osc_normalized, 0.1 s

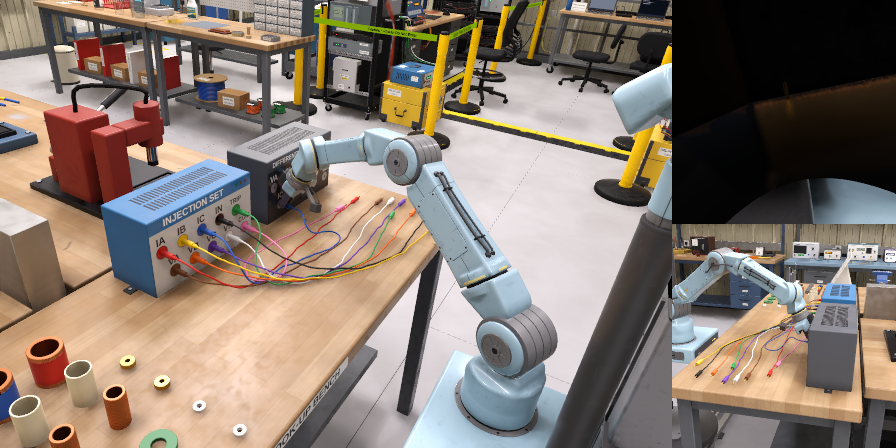R 751 -230 936, 48 -1 -88, -3 -100 -1, 22. Camera 37 811 1596, 40 -77 -50, -87 -49 6

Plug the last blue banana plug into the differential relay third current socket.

[-0.068, -0.044, 0.055, 0.001, 0.001, -0.109, 0.40]
